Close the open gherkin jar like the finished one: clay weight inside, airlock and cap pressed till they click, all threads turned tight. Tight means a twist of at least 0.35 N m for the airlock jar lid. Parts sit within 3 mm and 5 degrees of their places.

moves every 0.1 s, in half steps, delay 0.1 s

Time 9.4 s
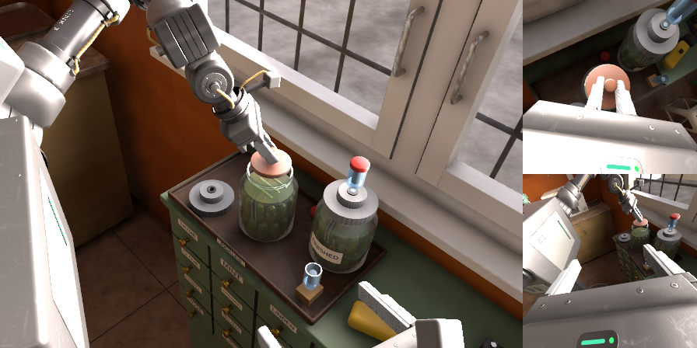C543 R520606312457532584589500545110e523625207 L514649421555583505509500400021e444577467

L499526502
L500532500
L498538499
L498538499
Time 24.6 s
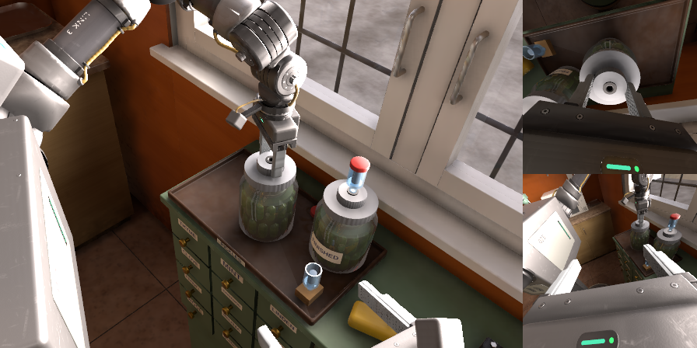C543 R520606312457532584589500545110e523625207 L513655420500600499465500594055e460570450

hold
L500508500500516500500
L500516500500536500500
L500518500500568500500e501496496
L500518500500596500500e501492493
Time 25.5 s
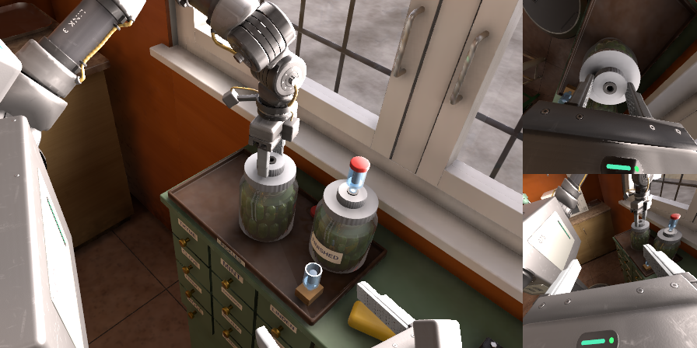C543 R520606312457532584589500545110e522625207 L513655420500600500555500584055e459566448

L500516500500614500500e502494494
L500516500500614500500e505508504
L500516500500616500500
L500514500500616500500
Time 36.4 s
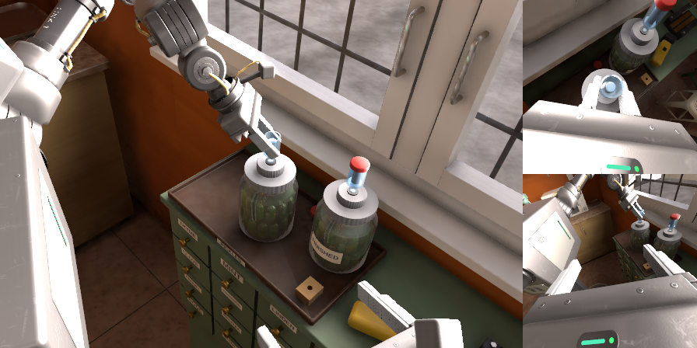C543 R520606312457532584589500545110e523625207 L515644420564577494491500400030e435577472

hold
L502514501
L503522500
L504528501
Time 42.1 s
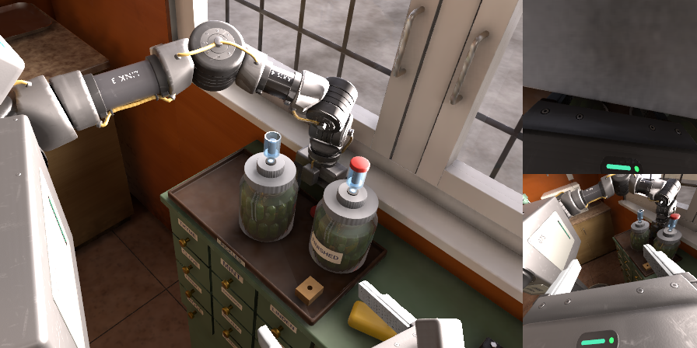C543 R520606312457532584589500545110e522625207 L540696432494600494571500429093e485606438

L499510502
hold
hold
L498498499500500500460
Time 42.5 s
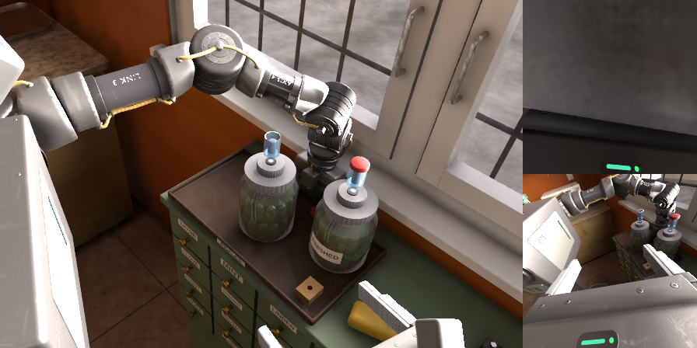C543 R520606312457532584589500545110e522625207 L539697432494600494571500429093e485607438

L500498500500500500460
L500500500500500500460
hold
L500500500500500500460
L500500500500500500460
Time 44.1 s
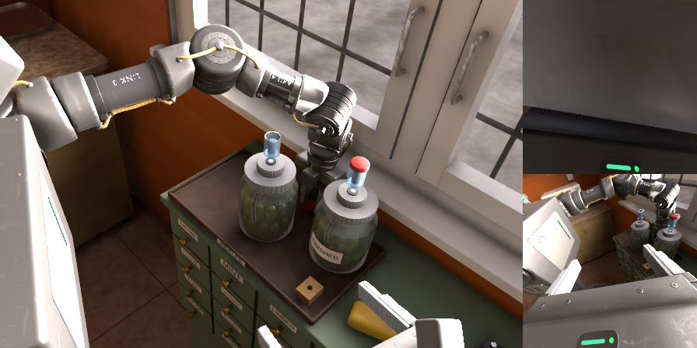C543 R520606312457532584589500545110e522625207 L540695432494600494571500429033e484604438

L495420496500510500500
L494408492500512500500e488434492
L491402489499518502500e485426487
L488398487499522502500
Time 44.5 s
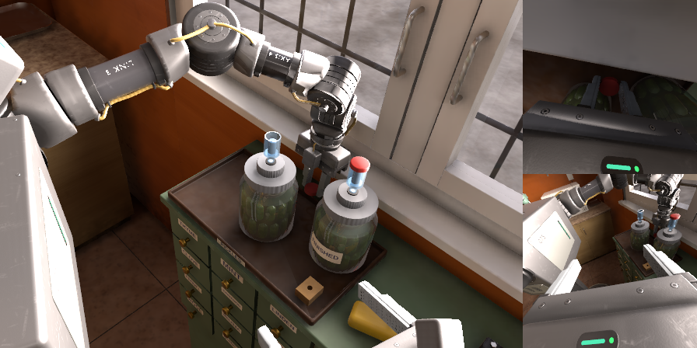C543 R520606312457532584589500545110e522625207 L539678431494600495565500424033e482591437

L486394483500526500500e480418477
L483394480500528500500e475414471
L477394481500532500500e473416469
L473396482499534502500e471424470
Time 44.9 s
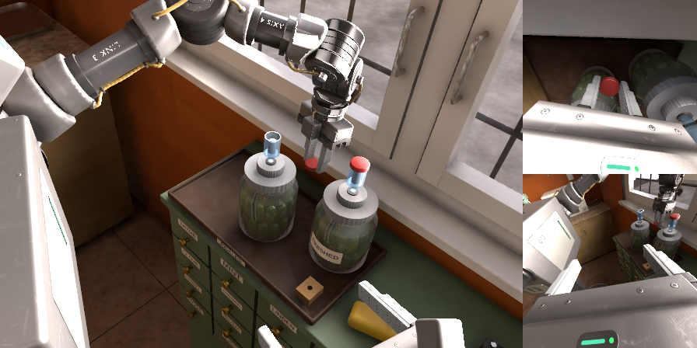C543 R520606312457532584589500545110e522625207 L536659428493600496552500414033e478578433

L467400483499534502500e467426471
L459414483500532500500e456424478
L449428486500532500500e445428490
L438454486500528500500
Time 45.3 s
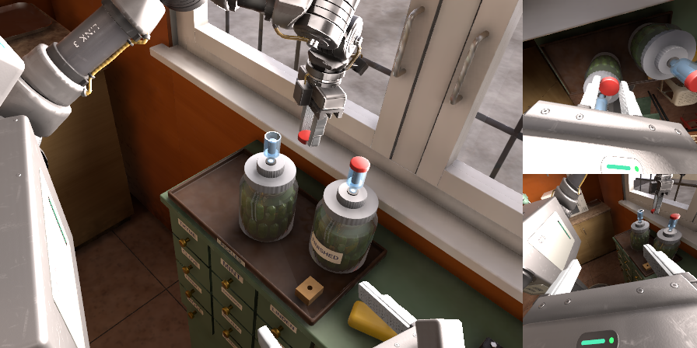C543 R520606312457532584589500545110e522625207 L530638425492600497530500405033e471562428

L432478484499524502500
L442496485499520502500
L458504488499514502500
L477506491
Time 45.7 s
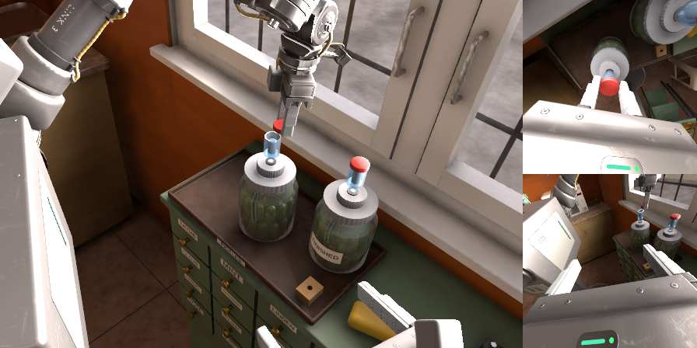C543 R520606312457532584589500545110e523625207 L517632422492600499512500401033e460553433

L491502495500502500500
hold
hold
L500508503
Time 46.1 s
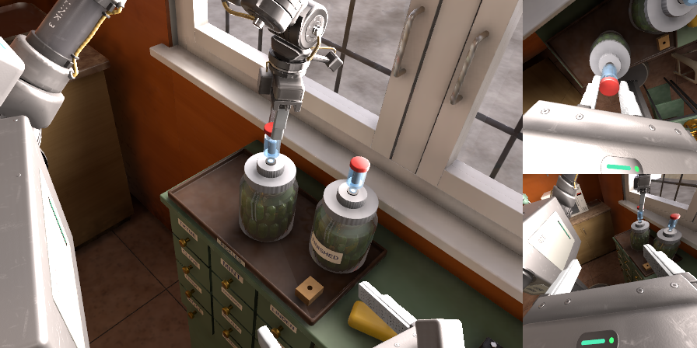C543 R520606312457532584589500545110e523625207 L514633420491600499509500400033e457553435

L500516503
L502520501
L502516501
L500510500
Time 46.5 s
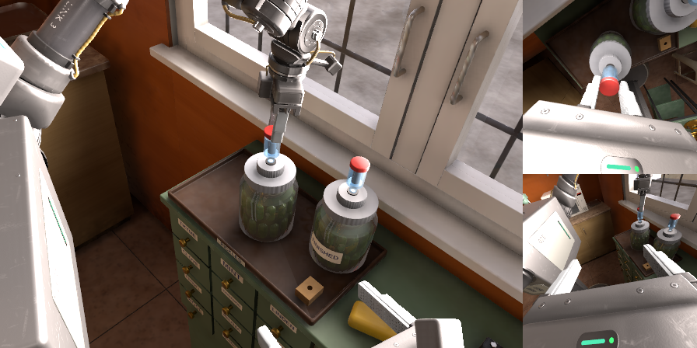C543 R520606312457532584589500545110e523625207 L514636421491600499509500400033e458554436

hold
hold
hold
L500512500
L500520500
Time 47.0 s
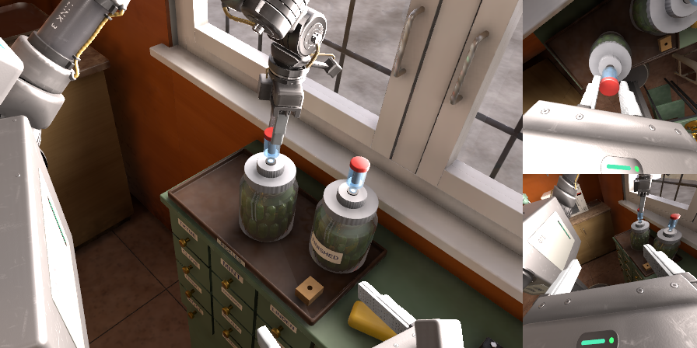C543 R520606312457532584589500545110e522625207 L514636420492600499509500400033e458555436

L499528502
L499534502
hold
hold
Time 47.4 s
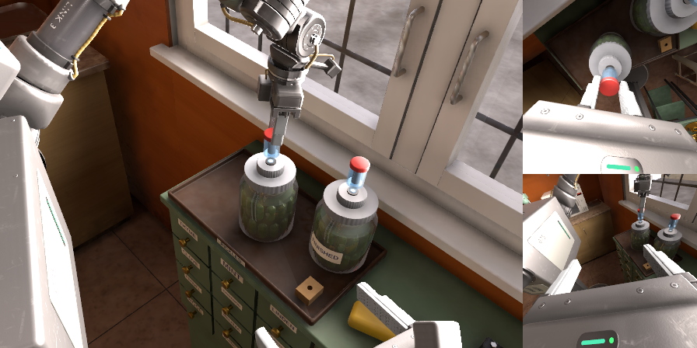C543 R519606311457532585589500545110e522625207 L514636420492600500509500400033e458555437

hold
L499524502
L499516502
L499512502
L500506500
L500502500
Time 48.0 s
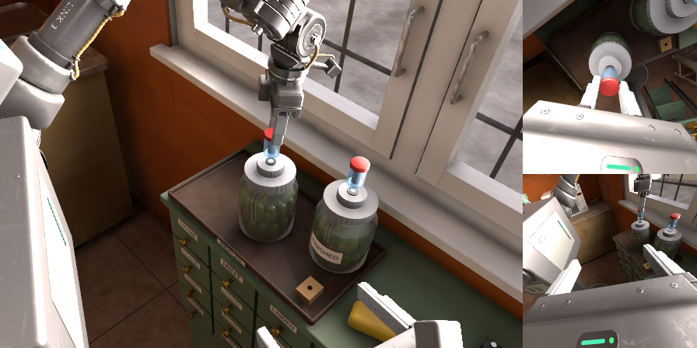C543 R520606312457532584589500545110e523625207 L514636420492600499509500400033e458555437

L500498500
L500496500
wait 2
L500496500500500500520
hold
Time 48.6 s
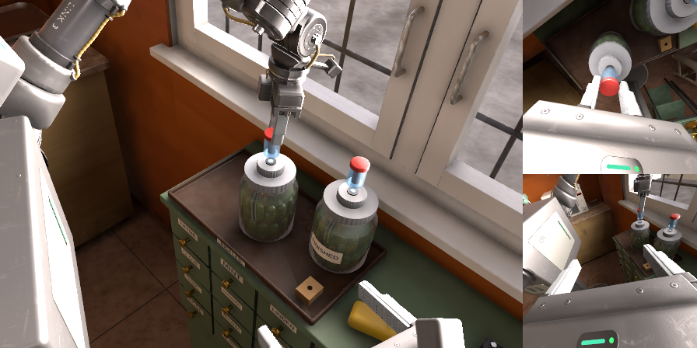C543 R520606312457532584589500545110e523625207 L514636421491600499509500400033e458555437

hold
hold
hold
hold
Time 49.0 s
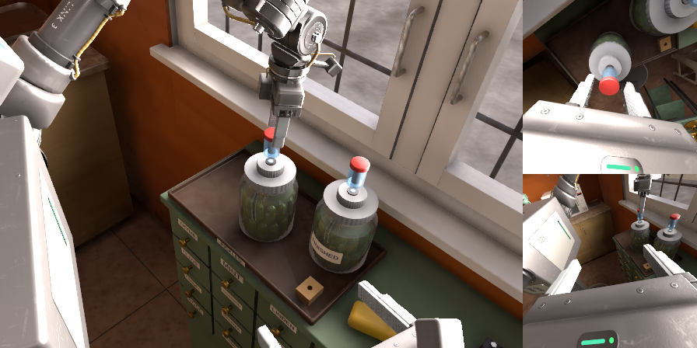C543 R520606312457532584589500545110e523625207 L514636420492600499509500400053e458555436

L499492502
L500474500
L500462506
L499464517501502496500
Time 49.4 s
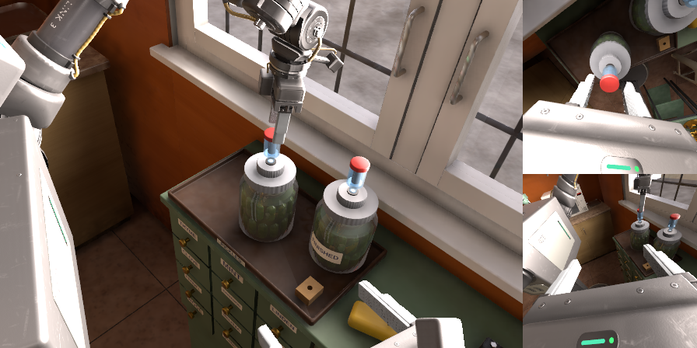C543 R520606312457532584589500545110e523625207 L514631421492600499509500400053e457552434

L494474535502506488500
L488484561501508483500
L481492581500510479510
L478500594500510476500
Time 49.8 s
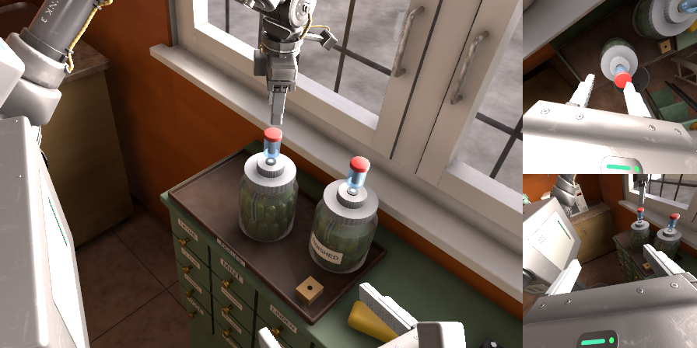C543 R520606312457532584589500545110e522625207 L512627432502600500504500400053e447551443

L478504597501510474530
L481510597501510472500e418538587
L483512591501512472518e419546583
L481516587498512475500e425558578
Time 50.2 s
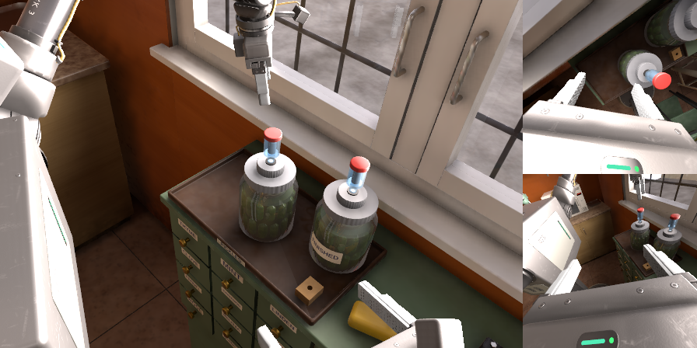C543 R520606312457532584589500545110e522625207 L508629452522598499496500400085e430558461

L482514574498508480500e441554560
L487510555500504487500
L494502532501502493500
hold
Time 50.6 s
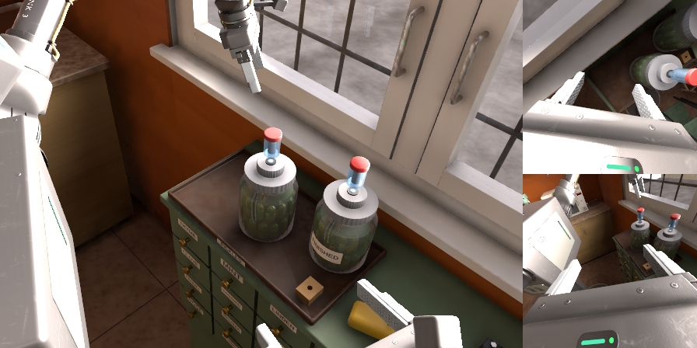C543 R520606312457532584589500545110e523625207 L505631464532595497491500400085e421566469

hold
hold
hold
hold
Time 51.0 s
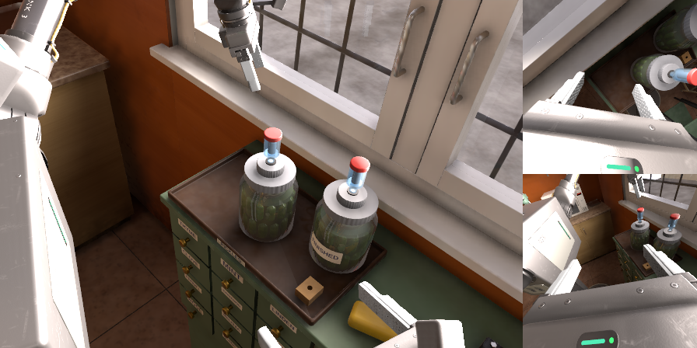C543 R520606312457532584589500545110e523625207 L506631464532595497491500400085e421566470

hold
L498500499
hold
hold
hold
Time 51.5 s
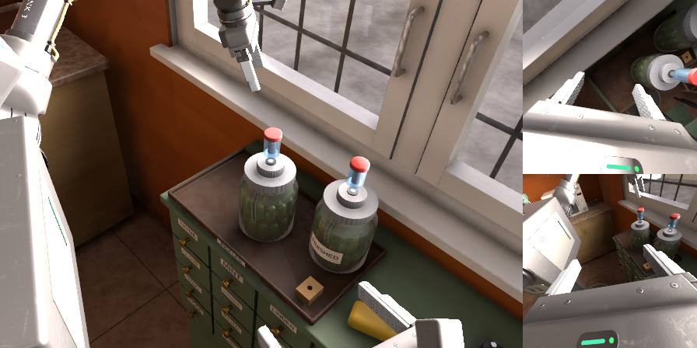C543 R520606312457532584589500545110e523625207 L505631464532595497491500400085e421566470

hold
hold
hold
hold
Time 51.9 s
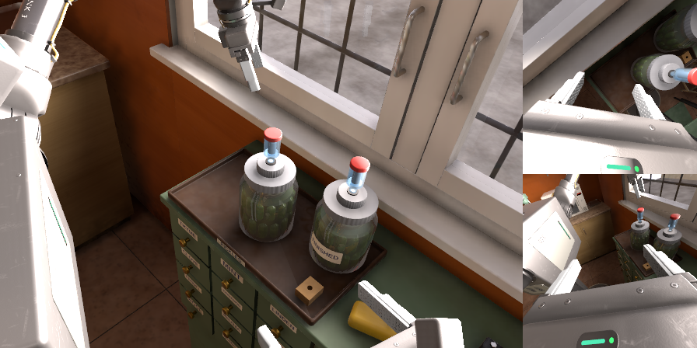C543 R520606312457532584589500545110e523625207 L505631464532595497491500400085e421566470

hold
hold
hold
hold
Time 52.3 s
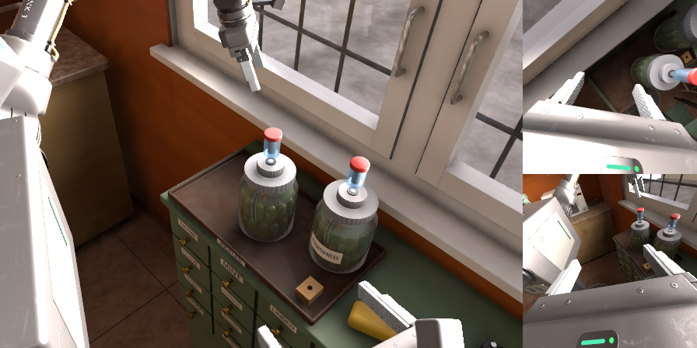C543 R520606312457532584589500545110e523625207 L505631464532595497491500400085e421566470

done
